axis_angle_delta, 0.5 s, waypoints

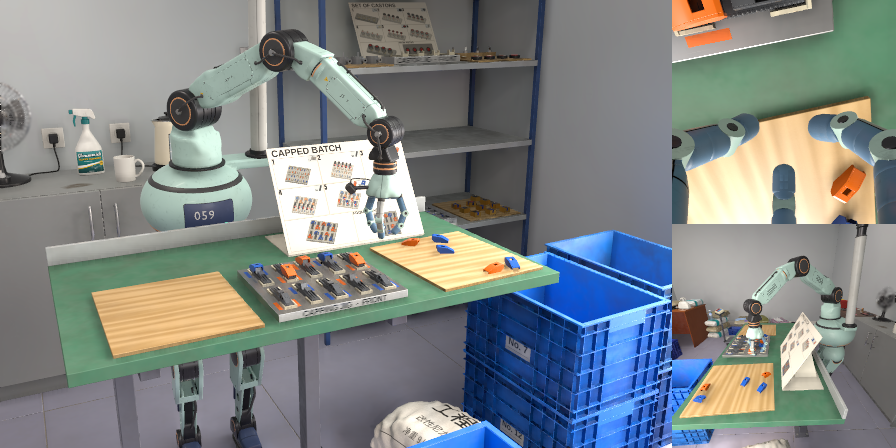R 508 348 85, 0 -1 -100, -77 64 -1, 41, tips 0 -29 147, 24 14 146, -25 14 146. Base. Camera 1967 -436 603, -87 39 -29, 41 91 -1

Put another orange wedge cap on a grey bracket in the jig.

position: -6.3 11.1 -2.7; rotation: -0.01 0.05 1.00 24.0; gripper: 4.1; index: 0.1 0.1 0.1; middle: 0.0 0.0 0.0
base: 0.0 0.0 0.0
